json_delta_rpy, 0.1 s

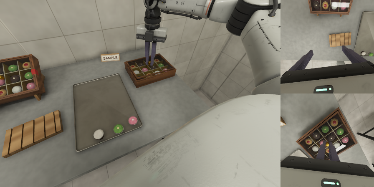R 538 -368 67, -4 3 -100, -80 -59 2, 15. L 484 290 202, 0 0 -100, 0 -100 0, 128. Head -33 49. Camera 135 -43 410, 55 -36 -76, -55 -84 0

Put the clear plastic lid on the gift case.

{"right": {"position": {"x": 0.9, "y": -1.1, "z": -0.2}, "grip": 0.06}}
